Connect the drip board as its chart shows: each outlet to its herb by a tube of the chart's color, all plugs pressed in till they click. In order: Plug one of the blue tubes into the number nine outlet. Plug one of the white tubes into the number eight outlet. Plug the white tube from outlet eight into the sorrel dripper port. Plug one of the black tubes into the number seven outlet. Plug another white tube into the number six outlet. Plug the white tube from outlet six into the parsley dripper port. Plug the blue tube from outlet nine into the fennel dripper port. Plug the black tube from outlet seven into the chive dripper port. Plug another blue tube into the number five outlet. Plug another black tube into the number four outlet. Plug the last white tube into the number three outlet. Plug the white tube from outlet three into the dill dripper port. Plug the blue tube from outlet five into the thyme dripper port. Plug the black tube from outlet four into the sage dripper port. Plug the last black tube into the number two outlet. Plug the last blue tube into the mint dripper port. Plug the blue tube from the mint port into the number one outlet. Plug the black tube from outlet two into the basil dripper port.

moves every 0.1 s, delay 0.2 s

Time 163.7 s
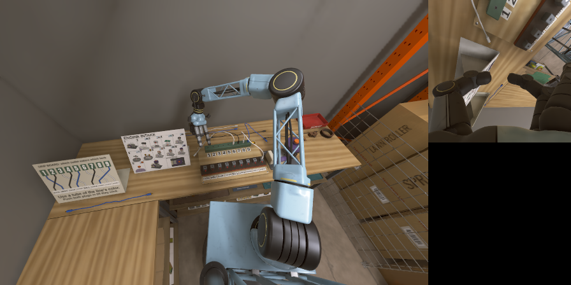C553 R470694407484593468557482420031t500472658i530625657m500526660r470622659e573580375 E503553

R488563499501504500500
R493556499
R497547500501501500500
R499535500
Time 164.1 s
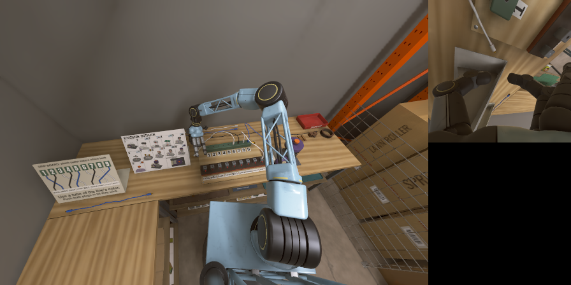C553 R464721407483593468552481417031t500472658i530625657m500526660r470622659e565597381 E503553

R500524500
R501513500
hold
hold
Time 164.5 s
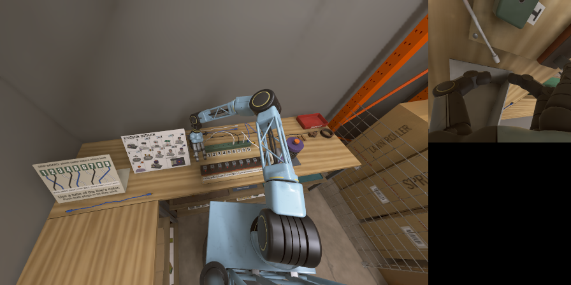C553 R464735407483593468552481417031t500472658i530625657m500526660r470622659e562607384 E503553

R500500500
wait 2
R501513500t500501500m500499500
R502527501e492516503
R502533501499501500500e492520503
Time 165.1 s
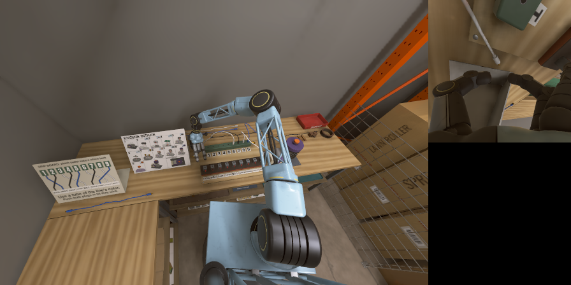C553 R464735407483593469552481417031t500472658i530625657m500526660r470622659e562608384 E503553

R501529501e494521503
R501522500e495516502
R500515501501500500500e496510501
R500508500e499504500
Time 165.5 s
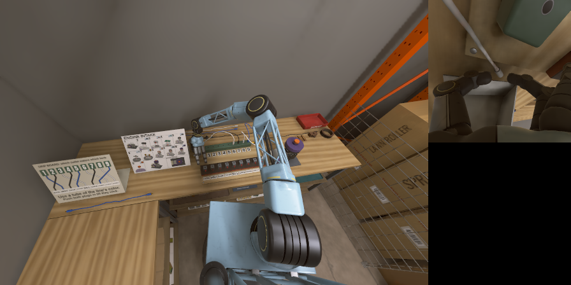C553 R464748407483593468551480416029t500472658i530625657m500525660r470622659e559616385 E503553

Rt500498502e500503500
hold
Rt500497503
Rt500498503m500499500
